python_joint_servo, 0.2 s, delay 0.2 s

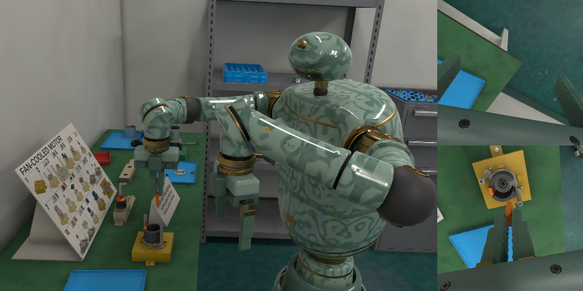R joints 100 14 -77 80 -140 127 130, 555 -50 196, -1 -1 -100, -94 35 0, 7. L joints 117 58 -86 108 148 -129 98, 480 287 269, 0 0 -100, 0 100 0, 110. Torso joints 233. Base. Camera 757 898 672, -34 -88 -33, -94 35 5
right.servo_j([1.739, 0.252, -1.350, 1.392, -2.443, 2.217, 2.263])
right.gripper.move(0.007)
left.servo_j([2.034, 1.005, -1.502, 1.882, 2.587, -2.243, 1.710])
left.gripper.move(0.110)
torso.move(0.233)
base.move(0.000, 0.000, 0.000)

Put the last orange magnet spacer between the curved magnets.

right.servo_j([1.632, 0.275, -1.340, 1.405, -2.439, 2.148, 2.275])
right.gripper.move(0.004)
